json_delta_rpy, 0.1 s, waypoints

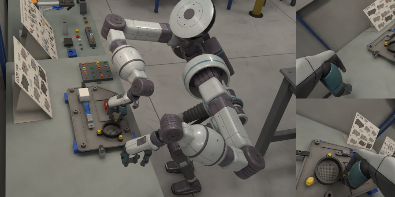R 559 276 76, -1 1 -100, 91 -42 -1, 2, tips 21 43 153, 24 74 155, 9 55 79. L 519 665 194, 1 -1 -100, -100 2 -1, 29, tips 22 -24 153, 22 -93 155, 9 -54 92. Base. Camera 717 1616 1348, -17 -75 -64, -98 14 10

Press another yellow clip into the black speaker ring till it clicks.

{"right": {"position": {"x": 0.2, "y": 0.1, "z": 3.6}, "rotation": {"roll": -0.6, "pitch": 0.3, "yaw": 0.2}, "thumb": {"thumb_x": -0.2, "thumb_y": -0.1, "thumb_z": -0.1}, "index": {"index_x": 0.3, "index_y": -0.8, "index_z": -0.6}, "middle": {"middle_x": -0.1, "middle_y": -0.8, "middle_z": 0.7}}, "left": {"position": {"x": -0.9, "y": -0.5, "z": -0.6}, "thumb": {"thumb_x": -0.3, "thumb_y": 0.3, "thumb_z": 0.0}, "index": {"index_x": 0.0, "index_y": 0.4, "index_z": -0.7}, "middle": {"middle_x": 0.0, "middle_y": -0.1, "middle_z": 0.2}}, "base": {"forward": 0.5, "left": 0.1, "turn_left": 0.0}}
